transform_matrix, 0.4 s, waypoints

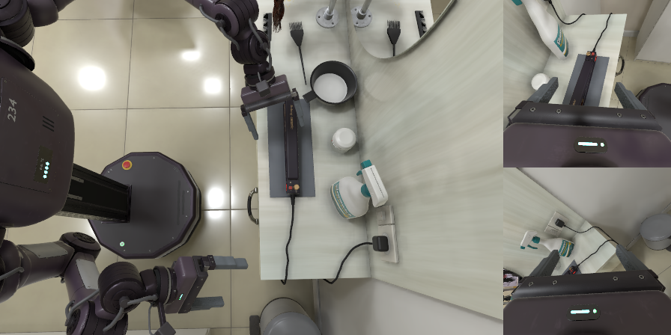R 466 -260 232, 84 -6 -54, -43 -68 -60, 110. L 587 100 145, 32 -64 -70, -95 -19 -26, 110. Camera 511 -171 925, 1 21 -98, 100 -2 0
right matrix: 0.330 -0.433 0.839 0.466 -0.734 -0.676 -0.060 -0.260 0.593 -0.596 -0.541 0.232; gripper: 0.110
left matrix: -0.037 -0.946 0.323 0.587 -0.745 -0.189 -0.640 0.100 0.666 -0.264 -0.697 0.145; gripper: 0.110

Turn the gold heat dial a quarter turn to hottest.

right matrix: 0.330 -0.434 0.838 0.467 -0.735 -0.675 -0.060 -0.260 0.592 -0.596 -0.542 0.232
left matrix: -0.067 -0.907 0.416 0.571 -0.691 -0.258 -0.675 0.104 0.719 -0.333 -0.610 0.159
